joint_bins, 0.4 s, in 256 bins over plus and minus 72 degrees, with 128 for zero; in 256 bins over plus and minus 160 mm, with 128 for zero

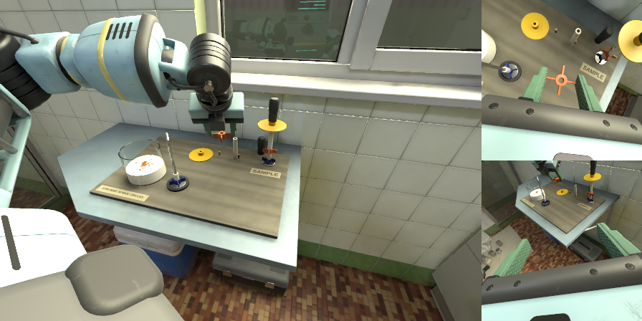R joints 89 25 -17 129 -93 85 2, 434 -57 288, 21 89 -39, 98 -21 5, 110. L joints -9 119 55 115 -101 87 90, 535 402 195, 41 36 -84, 66 -75 1, 47. Torso joints 295. Base. Camera 214 58 432, 62 54 -58, 66 -75 0

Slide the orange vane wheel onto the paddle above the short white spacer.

128 128 128 128 128 128 128 255 143 113 124 134 130 151 140 106 128 128 128 128
